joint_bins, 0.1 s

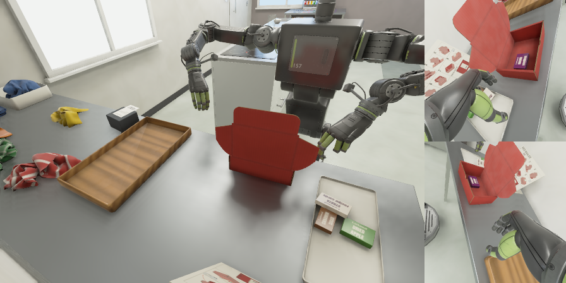R joints 32 95 -37 116 111 -53 -34, 377 -355 1023, -1 -1 -100, 65 76 -2, 40, tips 15 19 124, 21 74 126, 4 74 126, -13 74 122, -27 76 110. L joints 105 65 -117 130 62 -43 39, 403 175 988, 0 -1 -100, -79 61 -1, 79, tips 15 0 124, 24 -94 125, 6 -94 125, -10 -40 66, -21 -39 59. Torso joints 470. Base. Camera 1053 153 1450, -65 -46 -60, -54 84 -6

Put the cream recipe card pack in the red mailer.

128 128 128 128 128 128 128 105 128 128 128 128 128 128 128 128 128 128 128 128 128 128 128 126 124 131 117 127 125 137 204 128 128 128 128 128 128 128 128 128 128 128 128 128 128 128 128 128 128 128
